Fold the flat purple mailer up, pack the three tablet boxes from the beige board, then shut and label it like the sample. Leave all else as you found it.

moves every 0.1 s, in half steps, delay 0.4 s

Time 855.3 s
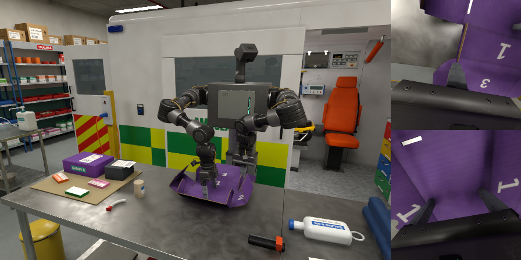C515 R523645499511599495542500591104e471551535 L566638525496600502410496543000e602545478

L489488478510500497500
L488486476512500495500
L488482476513500494500
L487480475515500493500
L484480472518502493500
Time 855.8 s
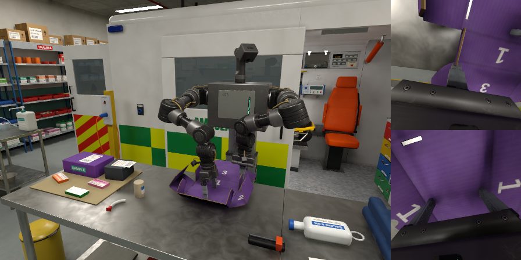C515 R523645499511599495542500591104e472551535 L565637522497600505409495542000e605544477

L483480470518500493500
L482482466516500494500e504478499
R500526500 L481484461513500494500e499480498
R500524500 L477486457e496484501
R500520500 L475490451e494488502
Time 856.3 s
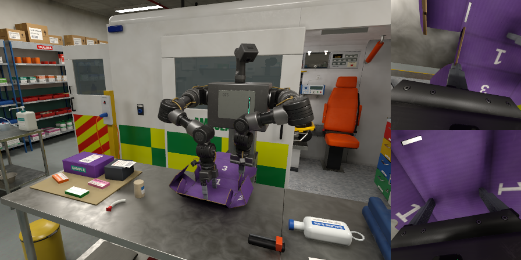C515 R523645499511599495543500590104e472551535 L563632518504598519410496542000e608540477

L472496448e493486501
L472504448
L472512448
L473518452
L476524455
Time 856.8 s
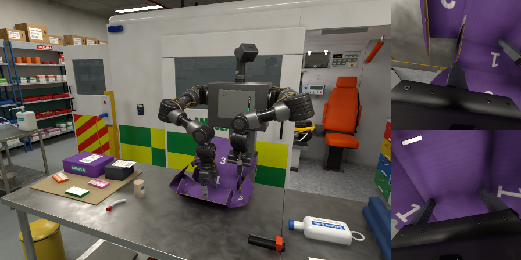C515 R523645499511599495543500590104e472551535 L560628512508596527409496542000e608537477

L479528463501500502500
L488524476
hold
hold
hold
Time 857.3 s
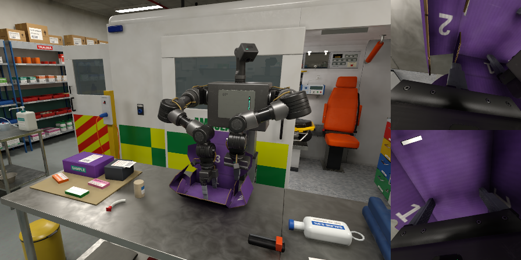C515 R523645499511599495543500590104e472551535 L554628501508596526409496542000e604535478

R497500503 L493518488
R494478505500500500494
R484440500e481450503
R478406495501500502487
R471392493503500503500 L499516496
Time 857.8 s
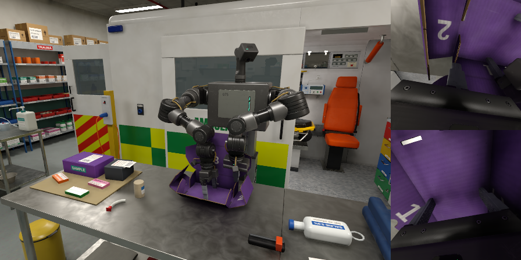C515 R523645499511599495543500590103e472551535 L554629500508596528409496542000e603536478

R465394493504500505491
R440424487509500505500
R411452483517500504491e482450515
R392478480523500502500e495454509
R388490478523500502497e499464506
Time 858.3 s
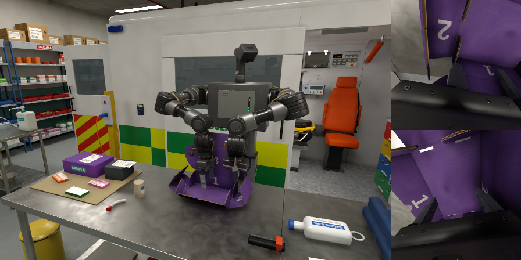C515 R520630500510599495543500590091e468539537 L553629499508596527409495542000e603536478

R400520479518498500500e509498495
R418548485513498500500
R458552506507500499500
R495530525
R517510536
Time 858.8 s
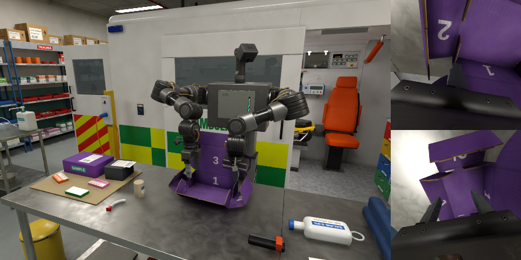C515 R500617497507599508543490590070e465526540 L553629499508596527409495542000e603536478

R519504539
R518508534
R517510533
R517514533
R517518533
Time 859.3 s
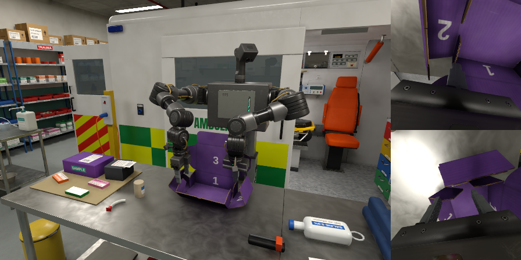C515 R491624501507599513542485589070e461530541 L553629499508596527409495542000e603536478

R516522531
R516526528501500502500
R510526518493500504500
R504526507484500508500
R500524500481500508500e494504505
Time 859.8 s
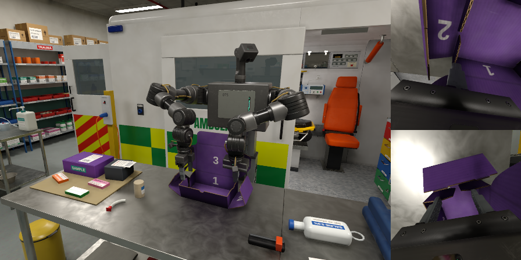C515 R496626509507599513542486589070e457532544 L553629499508596527409495542000e603536478

R500522500485500507500
hold
hold
hold
L493508482
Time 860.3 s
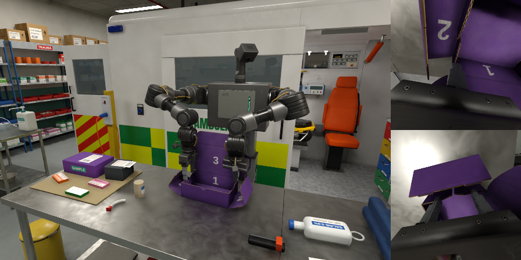C515 R497629512501600503543497590069e455533545 L553629499507596527409495542000e603536478

L488496471501500502523
L498472454505502506500
L513446447512502511540
L528426446517502514540
L534426451520504517540
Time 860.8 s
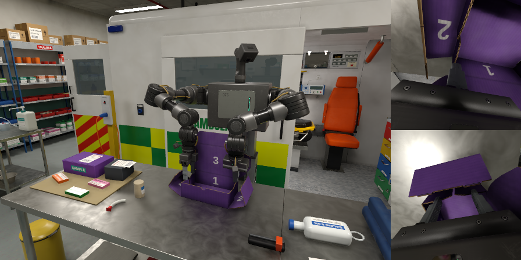C515 R497629512500600500543500590069e454532545 L553629498508596527409495542000e603536478

L548446460530506524540
L555470475544510531540
L546496496553512539540
L526516512551512543533
L507542515537508535500
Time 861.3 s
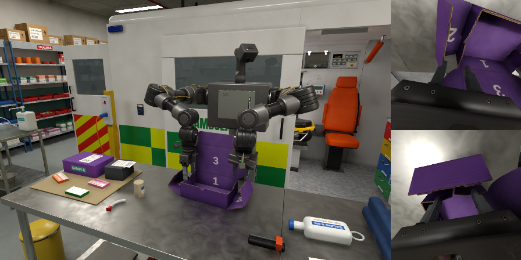C515 R497629512501600500543500590069e454532546 L557614486498592538412480543055e617528476

L499564508519504523500
L487572506509502514500
L476572509506500511500
L460562515504500507500
L454550520
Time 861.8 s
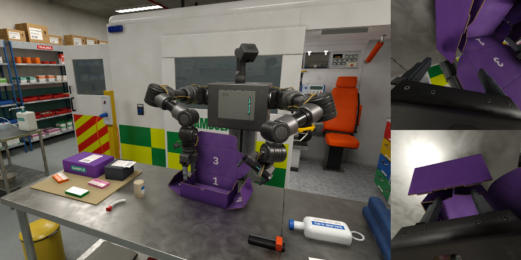C515 R497629512500600500543500590069e454532546 L565615486479570568426443536110e628538474

L457518517
L472486510
L481466505501500504500
L481462508504500507500
L475464510507500512500
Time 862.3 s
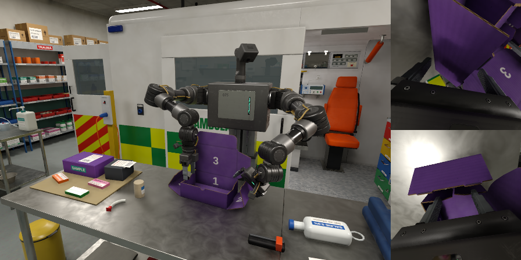C515 R497629512500600500543500590069e454532546 L558631490474564572432435534110e621552475

L471464512508500516500
L469472510510500518500
L468476511511500519490
L471488512511500519500
L475498508508498519468
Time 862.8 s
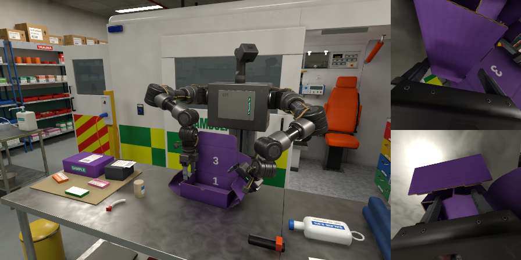C515 R497629512500600500543500590069e454532546 L553624493470561573436430532110e623550475

L488510502
L500518497503500503472
L500528497493502485500
L496532501484502469488
R497518500 L490534503476500452500
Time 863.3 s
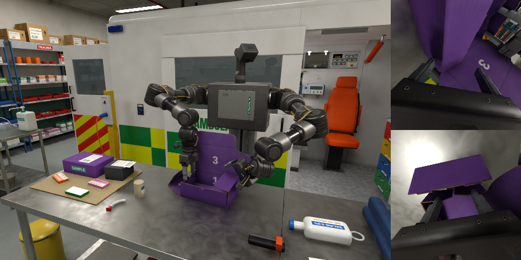C515 R497629512500600500543499590070e454532546 L547620495462551577447420526081e625555475

L487534506474500446496
L490528503479500455500
L493522501484500469495
R497518500498500501500 L494522499491500479500
R497518500 L497522500492500484494
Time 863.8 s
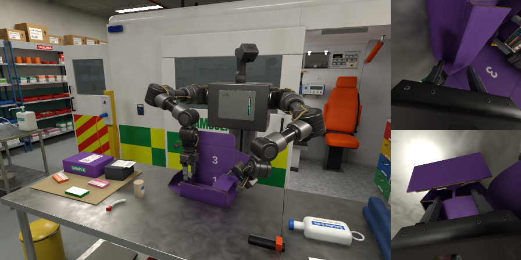C515 R498629512500600501543499590070e454532545 L548626495475566571431437534050e614550476

L499524498493500485500
L497522500493500488492
L500522500495500488500e480500507
R499518498 L500520500496500493492e485496504
L502520499499500496494e493504504
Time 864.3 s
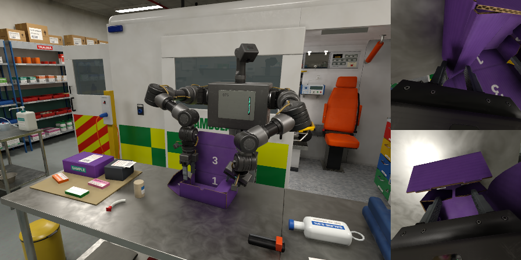C515 R497629512500600501543499590069e454532545 L548630495491577563419458540041e605547478

L502516499500500500493
L505518496503500503500
L506516495503500503492
L505520496494500487500
L505524496482500466492
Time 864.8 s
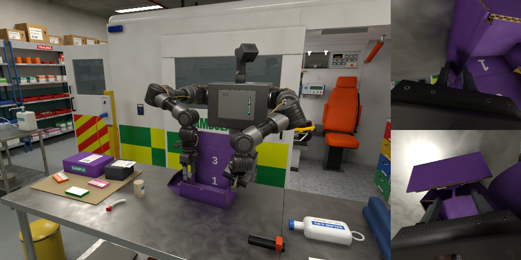C515 R497629512500600501543499590069e455532545 L549633494498580560415467542027e600546479

L505526496475500451500
L506530495475498448491
L506528495483498464500
L506528495
L506526495497500497500
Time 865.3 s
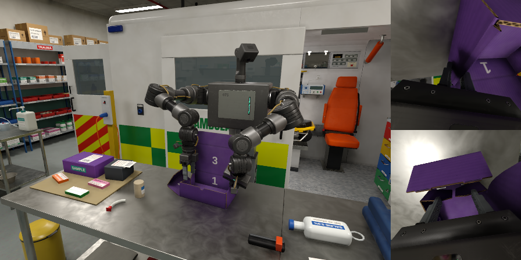C515 R497629512500600500543499590069e455532545 L550635494507583555413479543016e591545482

L506526495
L506528495
L505530493
L505532493
L505532491
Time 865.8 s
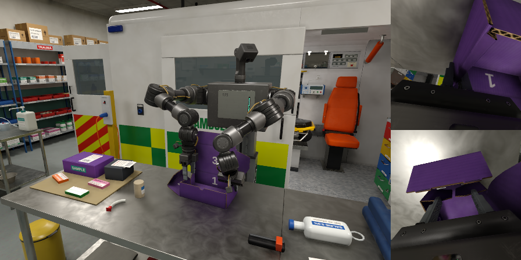C515 R497629512501600501543499590069e455532545 L550637494523585548410499544011e581546488

L505534491
L505532491
L505532491
L504532492
R499518498 L505530493
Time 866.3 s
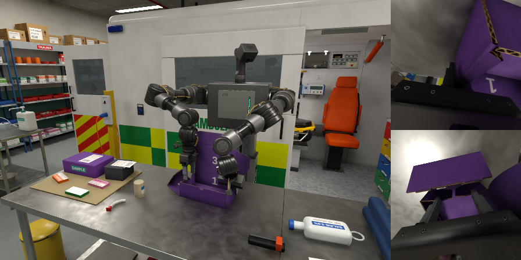C515 R497629512501600500543499590069e455532545 L550641493523585548411499545010e579548489

hold
hold
L505528496
L505530496
hold
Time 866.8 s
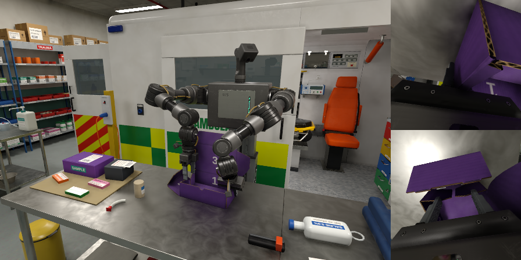C515 R497629512500600500543500590069e455532545 L550643493523587544411500545010e580549489

R497518497
hold
hold
L506528498
hold
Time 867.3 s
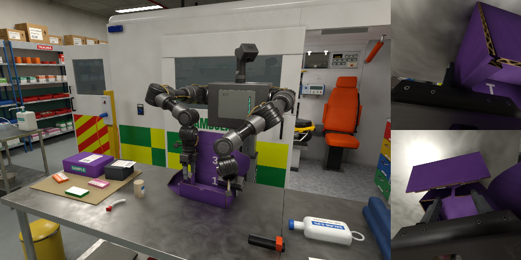C515 R498629513500600500543500590069e455532545 L550643492522588543411500545010e581549488

R491500495500492497507 L506524498
R481468495504478492500 L505520496512498493500
R471440493506456485513 L502514496512500493500
R472428492506434479500 L506508501
R474438501505422475508 L508502506512502493500
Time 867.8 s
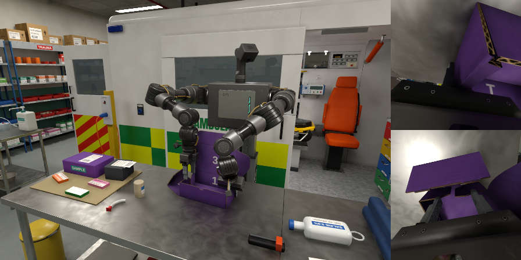C515 R498629513501600500543500590069e455532545 L550644492521588542411500545010e581549488

R478450508501418470500 L508498506
R476464515496418467507e465474539 L507496505511502494500
R475476520491422461500e461486543
R478486526487424456506
R479488531486424455500
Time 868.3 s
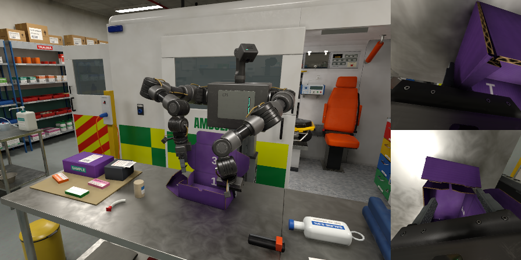C515 R491614513516598509490493599092e447523554 L549643491523587544411500546010e579549489

R482492531483426454505
R486498530480430451500
R493512529477438444500
R502524527473446436500
R505542522477462441500
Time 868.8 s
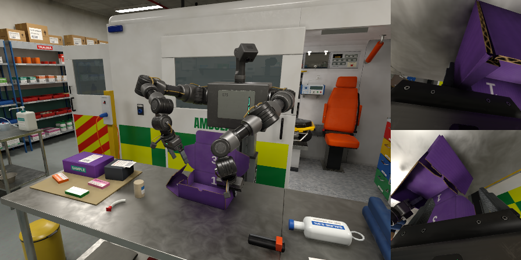C515 R486609519541589518433516573110e438522563 L549642491524586546411500546009e578549490

R505558512482480460500
R510568499489494478500
R519566492493500488500
R533560483496502493500
R543554477498502494500
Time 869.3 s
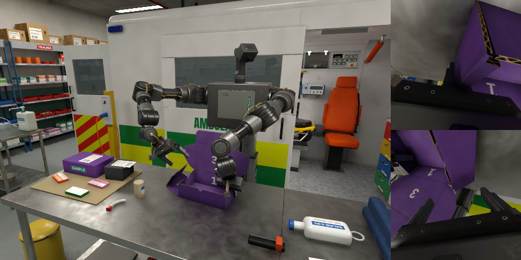C515 R485616525569568524429559537110e433534567 L549642491524586546411500546009e578549490

R543534477
R530502483
R520474486497500500500
R519464489496500495500
R522464489494500489500
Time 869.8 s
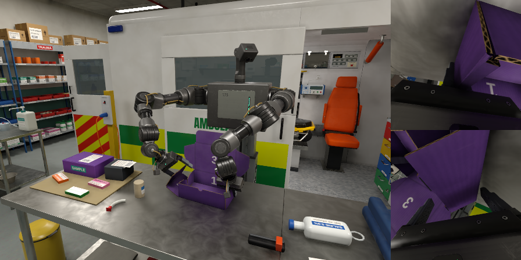C515 R492629522574564522433566535110e435544564 L549642491524586546411500546009e578549490

R524468488493500485500
R525472487492500484500
R527476485490500482500
R527484485489500481490
R525492487491500479500
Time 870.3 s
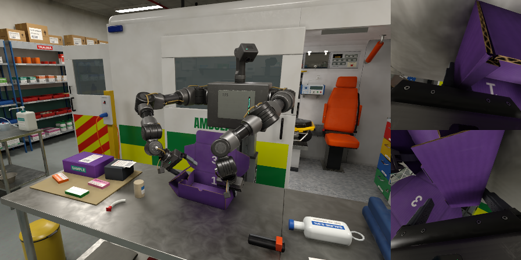C515 R498623519577560519437571533110e436545563 L549642491524586546411500546009e578549490

R515504493493500485472
R502514499495500491500
R497520500501500504473e505498493
R502528499512500524500e521478475
R506530495520500540487e536462452
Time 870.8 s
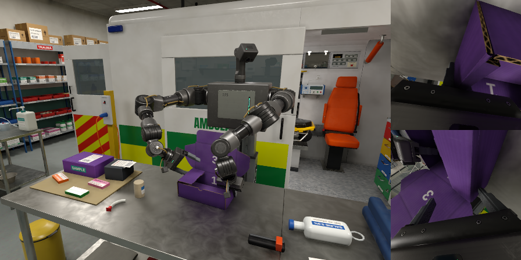C515 R503620516585550516448581527087e435550565 L550642491524586545411500546010e578548490

R511534494527500551500
R511530494524500548496
R509526495518500537500
R506522495510500525495
R503522497507500518500
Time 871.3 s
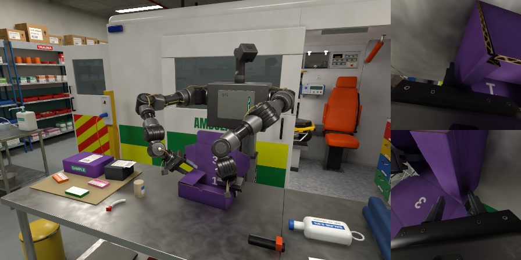C515 R502625517572565523431563536053e441544557 L550643491524586545411501547010e578549490

R503522497506500513494
R502522499506500513500
R502522499505500512490
R500520500504500507490
R503518500501500504493
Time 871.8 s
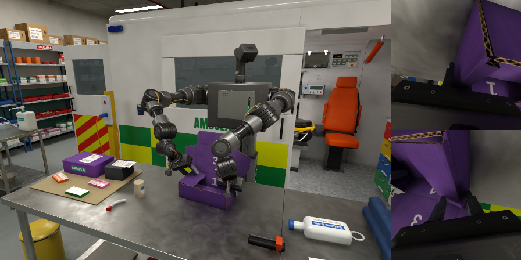C515 R502630516555577531419541542041e449540549 L550643491524586545411501546010e578549490

R498518501
R498518501497500497491
R497518503496500493493
R498518501501500502496
R498520501511500522500
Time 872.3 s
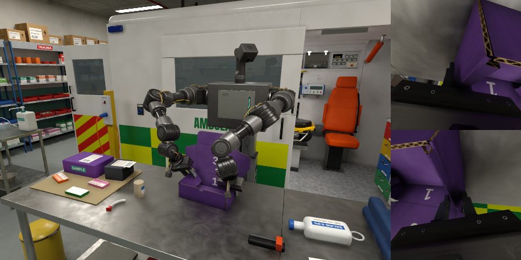C515 R501632517549580534416533544028e453540546 L550643491524586545411501546010e578549490

R498522501522500542490
R498522501524500550490
R498524501520500540492e582512452 L500502503
R497524503512500524500
R498526501504500507500
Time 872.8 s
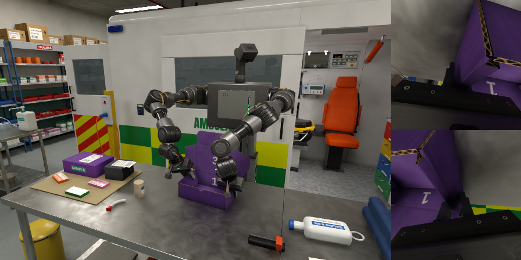C515 R500635518540583539413521545016e458539542 L550642491524586545411501546010e577549490

R498526501
R498528501
R497530500
R497532500
R499534498 L500502503
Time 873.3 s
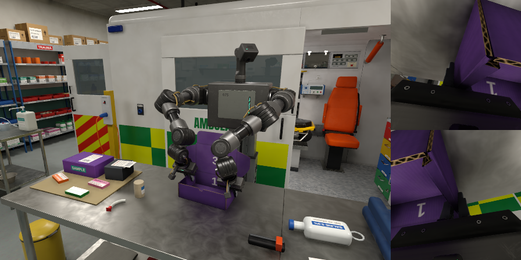C515 R499637518525584547411500546011e470540536 L550642491524586546411501546010e577549490

R497534497
R497532497
R499530496498500501503e504528502
R499530496500500500497e504532502
R500528497e504532502
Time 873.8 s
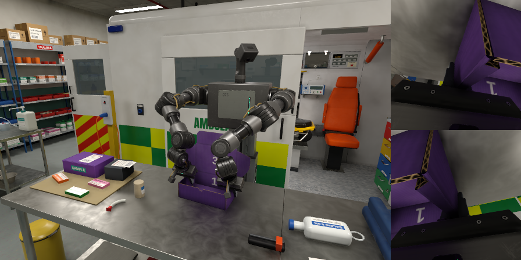C515 R499640518525584548411500546010e470543536 L550642491524586546411500546010e577549490

hold
hold
R500526500503502497500
hold
hold
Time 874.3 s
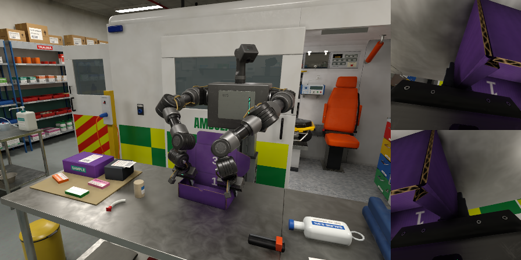C515 R499642517523586546411500546009e471545535 L550642491524585546411500546010e577549490

hold
R501514502503502497504
R501504502
R503492503
R504484505505500496496
R501486507504500499500
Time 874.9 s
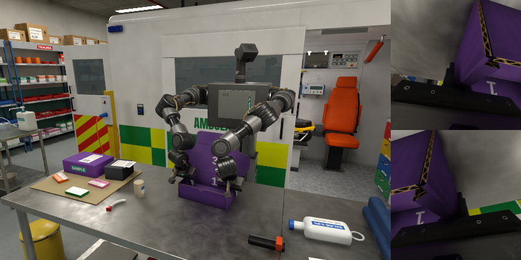C515 R499642517523586546411500546009e470546536 L550642491524585546411500546009e577549490

L500504503
hold
hold
hold
hold
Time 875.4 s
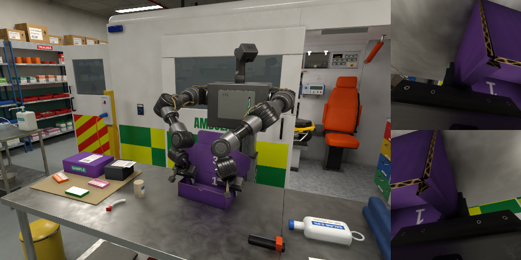C515 R499640518524585546411500546010e468544536 L549642491524585546411500546010e578549490

R499504498
R499512498 L503504503
R500516497
R502518496
R502518496
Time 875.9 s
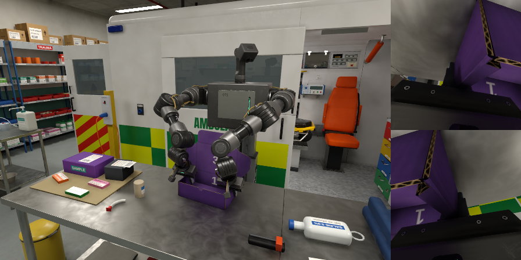C515 R499640518524585547411500546010e468544536 L549642491524585546411500546010e577549490

R501524494
R501526494
R501528494
hold
hold
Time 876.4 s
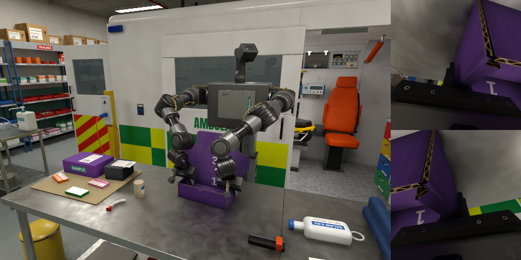C515 R499642518524585546411500546010e470546536 L549642491524586546411500546009e577549490

R502522499
hold
hold
R502528499
R502532496
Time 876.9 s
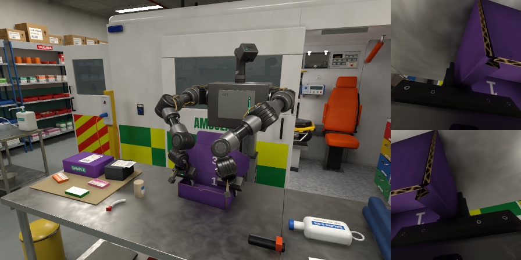C515 R498643517522587544411499546011e469546536 L550642492524585546411500546009e577549490

hold
R502530499
hold
hold
R502532499
R502536499
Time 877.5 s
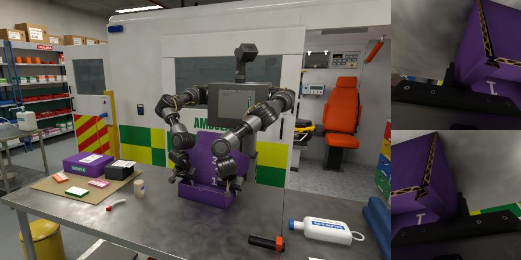C515 R498643517522588543411500545011e469546536 L550642492524585546411500546009e577549491

hold
hold
hold
hold
hold
hold
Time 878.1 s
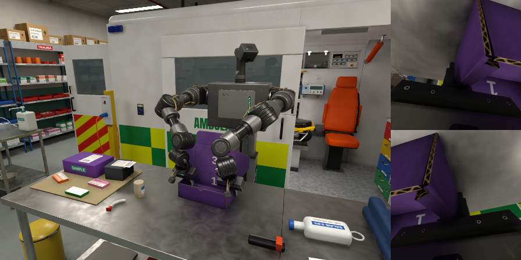C515 R498644517521588542411500545011e469546536 L550642492524585546411500546010e577549491

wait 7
R503522503
R504512505515502490506
R505500506
R504492507516502494500
R495494512519502507500
R490498513521500519500
R491502510517500517500 L500504500
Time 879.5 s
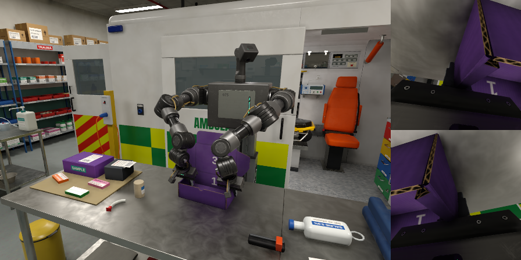C515 R499643517522588542411501546017e468546537 L550642492524585546411500546010e577549490

L500504500502500499500
R495514504
R495522504 L500504500
R495524504
R495524504
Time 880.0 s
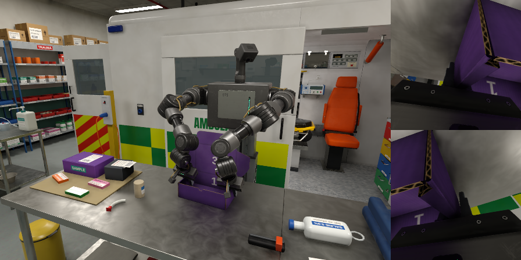C515 R498641518516585550412489546017e475545533 L550642491524585546411500546009e577549490

R497522505
R498520504 L503504500
R498518507507500499500
R498518507
L502504499
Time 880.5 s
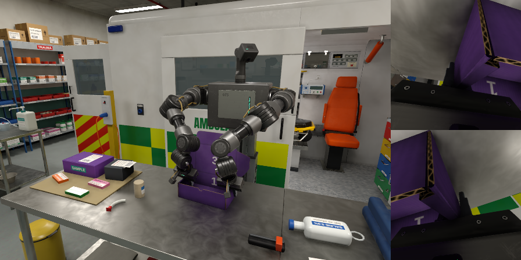C515 R498643518515585550412488546017e476546533 L550642491524585546411500546009e577549491

R498520507
R498526507
R498528507
hold
R499526508
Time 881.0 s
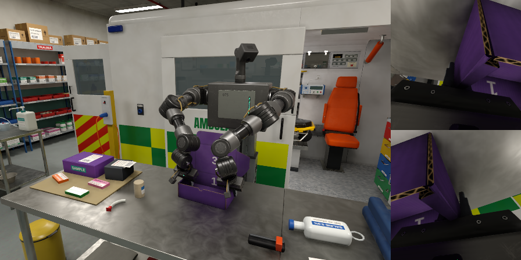C515 R498643518514586548412488546017e475546533 L550642491524585546411500546009e577549490

hold
hold
hold
hold
hold
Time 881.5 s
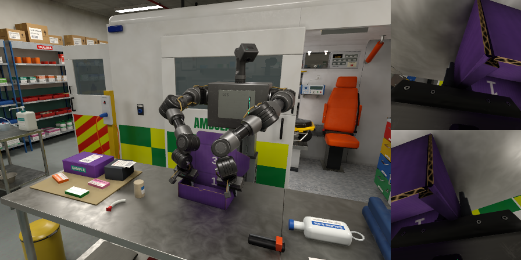C515 R497644517514587547412488547017e475546534 L550642492524585546411500546009e577549490

R501528510
R501530510
R501532510
hold
hold
